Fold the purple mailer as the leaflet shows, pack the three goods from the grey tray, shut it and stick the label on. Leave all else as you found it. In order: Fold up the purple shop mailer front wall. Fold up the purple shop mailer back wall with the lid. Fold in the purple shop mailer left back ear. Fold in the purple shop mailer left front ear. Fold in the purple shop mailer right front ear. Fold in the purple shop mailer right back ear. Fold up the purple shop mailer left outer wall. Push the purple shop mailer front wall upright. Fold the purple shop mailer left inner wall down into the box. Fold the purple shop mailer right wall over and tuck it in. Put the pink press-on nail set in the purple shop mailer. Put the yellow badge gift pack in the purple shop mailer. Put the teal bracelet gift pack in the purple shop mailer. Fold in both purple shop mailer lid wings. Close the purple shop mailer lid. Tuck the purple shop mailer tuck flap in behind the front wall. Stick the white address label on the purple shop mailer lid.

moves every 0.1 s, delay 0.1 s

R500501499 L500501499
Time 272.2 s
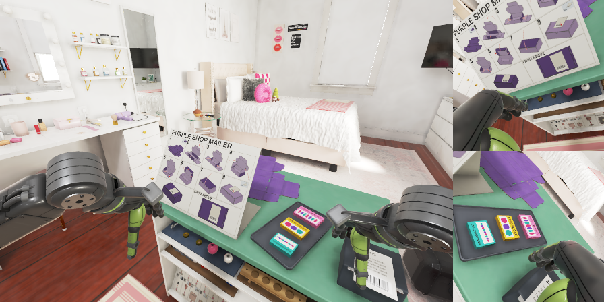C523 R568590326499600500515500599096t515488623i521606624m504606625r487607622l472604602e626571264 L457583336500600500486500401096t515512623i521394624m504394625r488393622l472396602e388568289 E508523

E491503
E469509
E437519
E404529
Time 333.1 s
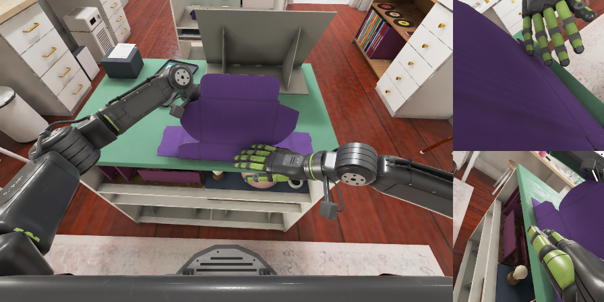C555 R532620311481598510411479541030t556604575i527643597m504653602r482645598l460625581e628576265 L498621351504599490401505509000t533422594i529390621m506460564r491462559l479463555e423581307 E500555

R520497473502492508500l500497504
R523498473501492507500l500498503 Li497508503
R527500478500493506500l500498503 Li497509503
R531502483500495504500
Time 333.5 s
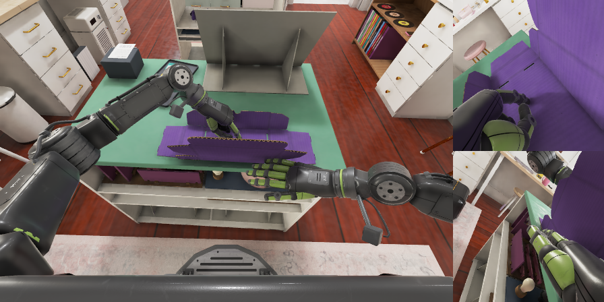C555 R540619300469595510410467528030t556604575i527643597m504653602r482645598l460621586e635562251 L498621351504600491401505510000t533422594i529390622m506460564r491462559l479463555e423581307 E500555

R536504488500497502500l500500501
R542506491500498502500l500501500 Li497509502
R545507492501498502500l500502499
R545507492501497502500l500502498 Li497508502
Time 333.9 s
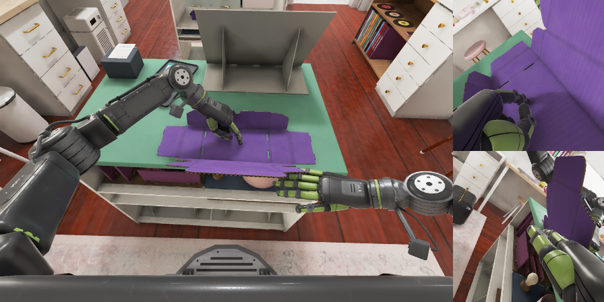C555 R560620294464593509410463523030t556604575i527643597m504653602r482645598l460621587e637545238 L498621351504600491401504510000t533422594i529390621m506460564r491462559l479463555e423581307 E500555

R533505495
R514503498
R502502500
hold
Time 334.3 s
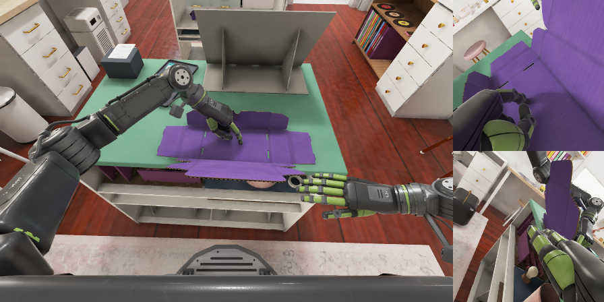C555 R568621293463592509410462521030t556604575i527643597m504653602r482645598l460623585e637541235 L498621351504600491401504510000t533422594i529390621m506460564r491462559l479463555e423581307 E500555

hold
Rt500499501i500498502m500498502
Rt497496506i501493508m500474519r501488511l500498503
Rt495487514i502481517m500417519r503444524l503472518
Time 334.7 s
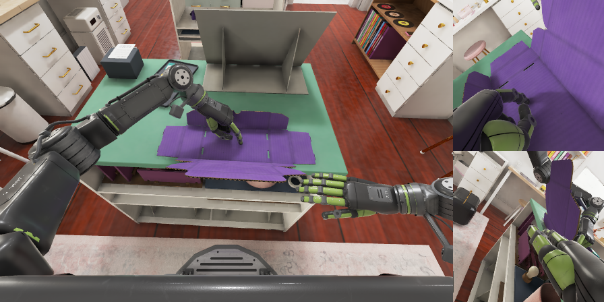C555 R568621293463593509410462521029t556603575i527642598m504652604r482644598l460623585e637541235 L498621351504600491401504510000t533422594i529390621m506460564r491462559l479463555e423581307 E500555

Rt488481517i502476518m501393478r507402498l512430511 Li498509503
Rt480482513i501477515m501418445r507410454l517419475
Rt483489506i500485508m501468448r509451441l512446455
Rt491493502r502491461l507483462
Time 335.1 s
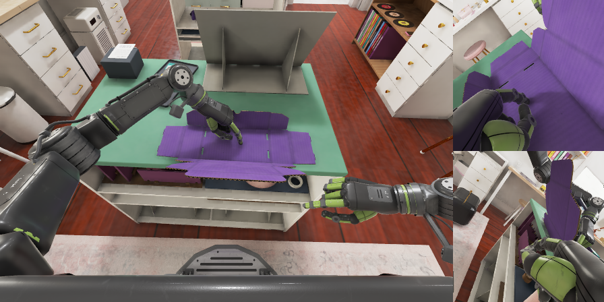C555 R568621293463593509410462521000t538584593i529616618m505540580r492539584l473541583e637541235 L498621351504600491401504510000t533422594i529390621m506460564r491462559l479463555e423581307 E500555

Rt498497499i500496502m500500493r499500490l503500486
Rt500497501m500501495r500501495l501501495 Li497509504
Rl501501495
Rt500498501e500504494
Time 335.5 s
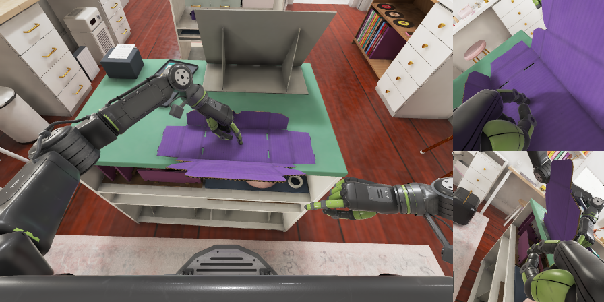C555 R568621293464593509410462521000t533580594i529610621m505540565r490538561l478537557e637541235 L498621351504600491401504510000t533422594i529390622m506460564r491462559l479463555e423581307 E500555

Rt499499500l500500498
Re500505494
R499502500 Li497510503
Re500506494
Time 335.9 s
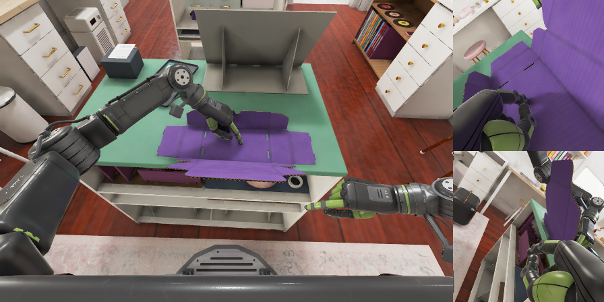C555 R568621293464593509410462521000t533578594i529610621m505540564r490538559l478537554e637544233 L498621351504600491401504510000t533422594i529390622m506460564r491462559l479463555e423581307 E500555

hold
Re500507493 Li497509502
hold
R499501501500500501500e499507493 Li498507502e501499500
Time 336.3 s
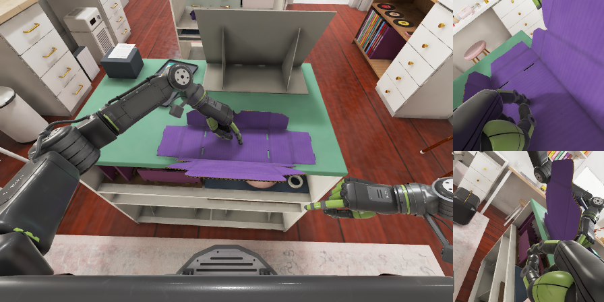C555 R568621293464593509410463521000t532578594i529610621m505540564r490538559l478537554e637546231 L498621351504600491401505510000t533422594i529391621m506460564r491462559l479463555e423581307 E500555

Re499507492 Le501495502
hold
Re499507493 Le501497502
hold
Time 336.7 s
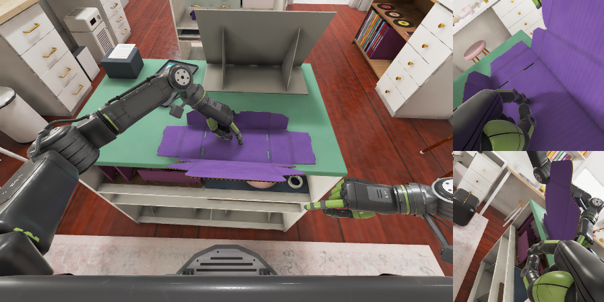C555 R568622293463593509410462521000t532578594i529610621m505540564r490538559l478537554e637549230 L498621351504600491401504510000t533422594i529390621m506460564r491462559l479463555e423580307 E500555

R499499504500505499500e498506490 Le501498501
R499497509499512499500e498503486
R499495513499517498500
R499496513499518498500 Li497509503
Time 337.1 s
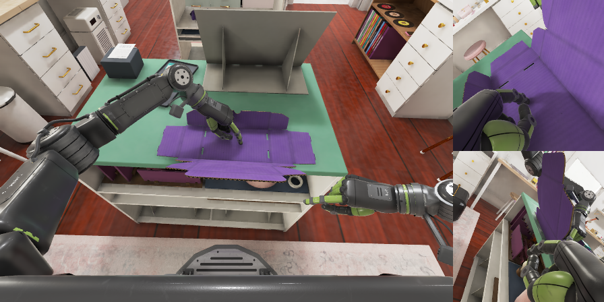C555 R568620296467593513414464535000t532578594i529610621m505540564r490538559l478537554e636551225 L498621351504600491401504510000t533422594i529390621m506460564r491462559l479463555e422580307 E500555

R499496513499518498500
R499495514499519498500
R499496514499518498500
R500497512499516498500
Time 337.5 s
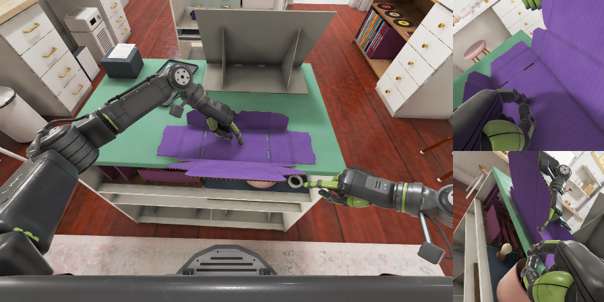C555 R568618301473594519424467556000t532578594i529610621m505540564r490538559l478537554e636549223 L498621351503600491401504510000t533422594i529390621m506460564r491462559l479463555e422580307 E500555

R499499511499514498500
R496502510500508499500
R493505508500504501500
R493507507
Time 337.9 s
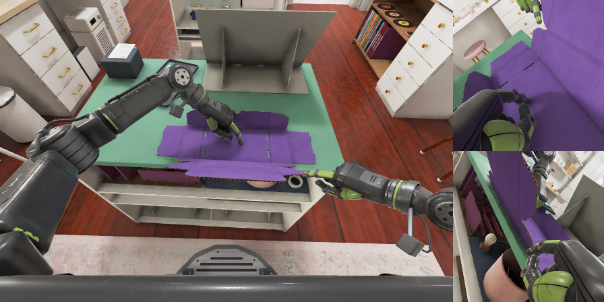C555 R568617306478595523433468567000t532578594i529610621m505540564r490538559l478537554e636543228 L498621351503600491401504510000t533422594i529390621m506460564r491462559l479463555e423580307 E500555

R490512509501500500500
R485519512501497500500 Li498509503
R484517515501497501500
R486508517501497501500
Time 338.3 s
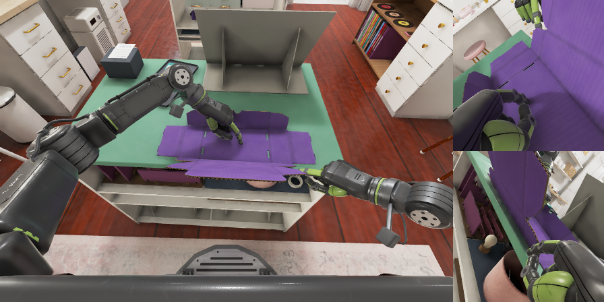C555 R563623310476594523432467566000t532578594i529610621m505540564r490538559l478537554e637549235 L498621351503600491401504510000t533422594i529390621m506460564r491462559l479463555e422580308 E500555

R491498519501498500500
R495492519500498499500
R496489519500496499500
R495488520500494499500
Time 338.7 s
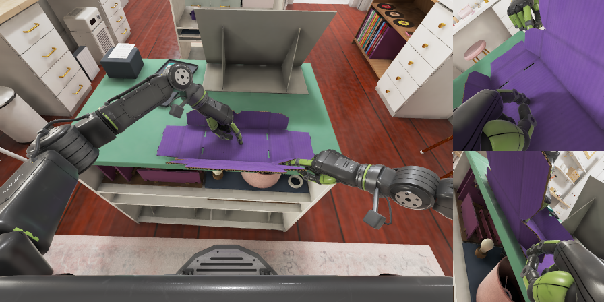C555 R559620319475594523429466562000t532578594i529609622m505540564r490538559l478537554e637553245 L498621351504600491401504510000t533422594i529390621m506460564r491462559l479463555e422580307 E500555

R492489520499491498500
R489490520498488498500
R485491518498486498500
R482493516498485497500
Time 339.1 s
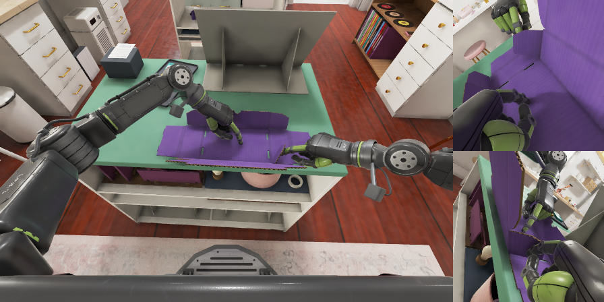C555 R555616326474595517420469552000t532578594i529608622m505540564r490538559l478537554e636555252 L498621351504600491401504510000t533422594i529390621m506460564r491462559l479463555e422580307 E500555

R479496513498485496500i500503499
R477499509498486495500i500503498
R477503503498487495500i500504498
R478507498499489496500
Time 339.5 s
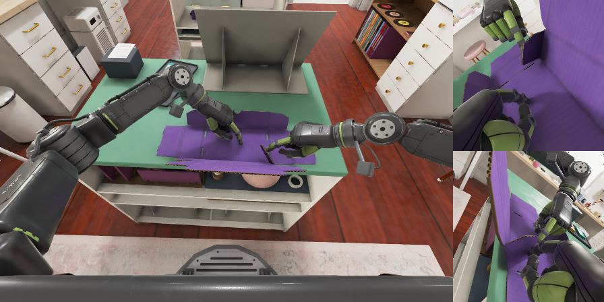C555 R546614330477597509409476534000t532578594i528609621m505540564r490538559l478537554e632558266 L498621351504600491401504510000t533422594i529390621m506460564r491462559l479463555e422580307 E500555

R493507495499494498500i500502499 Li497509503
R518504493500499500500
R536501497501502502500i501500500
R538500504501502502500
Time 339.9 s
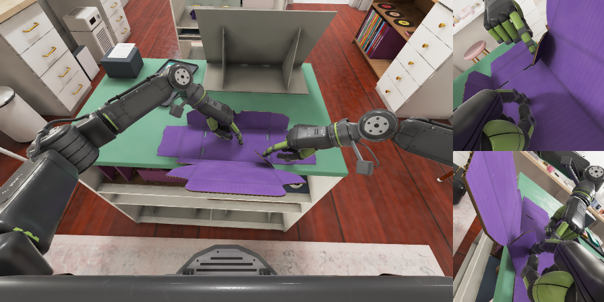C555 R548616328479597507406478527000t532578594i528612620m505540564r490538559l478537554e631559269 L498621351504599491401505510000t533422594i529390621m506460564r491462559l479463555e423580307 E500555

R533499515500501502500i501499501 Li497509503
R529499526i500498501
R526498534500501500500e495500514
R524497538500502499500e493499519
